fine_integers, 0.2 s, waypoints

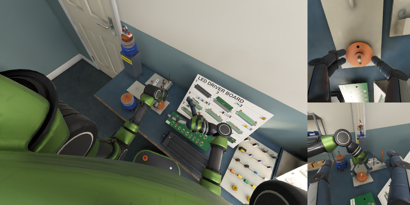R 418 -12 221, 53 85 0, 85 -53 0, 126, tips 0 -75 146, 12 74 147, -12 74 147. L 497 115 36, 0 0 -100, 85 -52 -1, 60, tips 0 39 146, 12 -38 146, -12 -38 146. Camera 92 21 848, 43 15 -89, 33 -94 0
41769,-1201,22084,-16071,-8911,-16078,12610,0,-7492,14556,1151,7369,14671,-1152,7369,14672,49723,11523,3556,-27325,-15380,29,6023,0,3925,14551,1152,-3798,14624,-1151,-3819,14645

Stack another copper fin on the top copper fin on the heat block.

41772,-1197,22082,-16070,-8910,-16077,12610,0,-7483,14560,1152,7361,14675,-1152,7360,14675,49713,11494,3118,-27334,-15388,8,6048,0,3933,14545,1152,-3791,14631,-1151,-3835,14629
